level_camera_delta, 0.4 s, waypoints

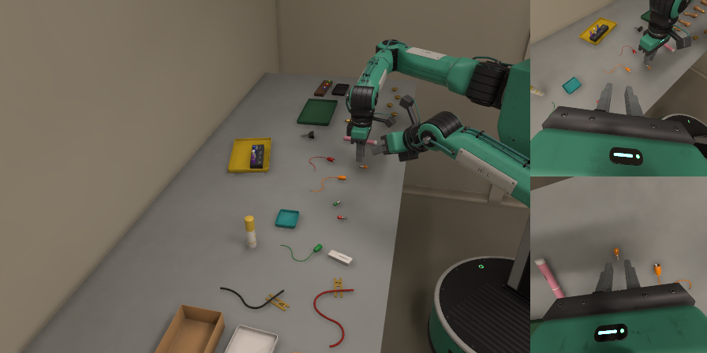R 262 784 1279, 1 100 0, -35 0 -94, 22. L 265 616 1027, -43 60 67, 90 20 39, 24. Camera 832, -4 55 83, 100 7 0

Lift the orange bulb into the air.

R501534501500501501501 L500500500
